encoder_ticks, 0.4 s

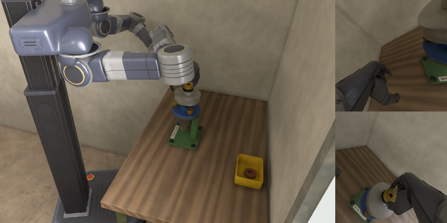R joints 20 101 -91 108 63 -92 100, 458 -31 280, 0 0 -100, 98 -18 0, 16, tips 6 25 123, 16 69 125, 7 43 65, -9 41 58, -21 40 53. L joints 51 76 -106 116 33 -72 77, 459 157 146, 1 2 -100, -100 0 -1, 37, tips 15 -11 124, 15 -82 126, 6 -44 74, -10 -40 66, -21 -39 59. Torso joints 576. Base. Camera 248 -970 821, 11 81 -58, 99 -12 2
2270,3194,1017,3282,2765,1001,3180,16,6,25,123,16,69,125,7,43,65,-9,41,58,-21,40,53,2629,2913,838,3369,2422,1231,2922,37,15,-11,124,15,-82,126,6,-44,74,-10,-40,66,-21,-39,59,576,0,0,2048

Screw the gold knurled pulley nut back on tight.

2264,3194,1018,3276,2771,985,3196,1,23,62,109,21,34,110,7,44,63,-10,41,57,-21,42,51,2629,2913,838,3370,2422,1230,2923,37,15,-12,124,15,-83,126,6,-44,74,-10,-40,66,-21,-39,59,576,0,0,2048
